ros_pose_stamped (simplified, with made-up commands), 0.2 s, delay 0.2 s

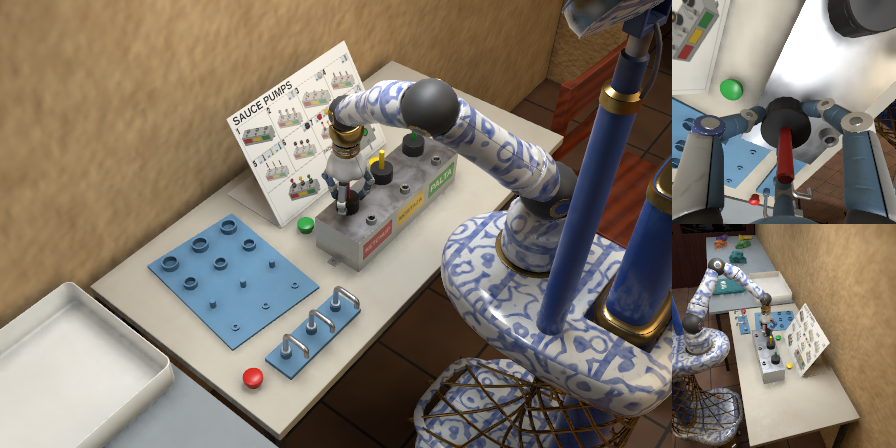R 482 101 928, 0 0 -100, -100 2 0, 49, tips 0 -32 146, 33 12 146, -27 15 146. Base. Camera -317 1070 2153, 45 -53 -72, -77 -64 -1
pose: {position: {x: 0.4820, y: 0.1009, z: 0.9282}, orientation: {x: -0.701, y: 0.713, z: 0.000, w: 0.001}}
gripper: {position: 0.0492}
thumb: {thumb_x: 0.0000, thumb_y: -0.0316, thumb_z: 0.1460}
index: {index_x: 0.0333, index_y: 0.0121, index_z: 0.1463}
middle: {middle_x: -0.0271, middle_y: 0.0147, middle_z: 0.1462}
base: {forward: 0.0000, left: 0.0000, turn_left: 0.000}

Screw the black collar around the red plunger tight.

pose: {position: {x: 0.4797, y: 0.1015, z: 0.9269}, orientation: {x: -0.628, y: 0.778, z: 0.000, w: 0.001}}
gripper: {position: 0.0342}
thumb: {thumb_x: 0.0000, thumb_y: -0.0236, thumb_z: 0.1435}
index: {index_x: 0.0183, index_y: 0.0155, index_z: 0.1431}
middle: {middle_x: -0.0199, middle_y: 0.0052, middle_z: 0.1429}
base: {forward: -0.0002, left: 0.0000, turn_left: 0.000}
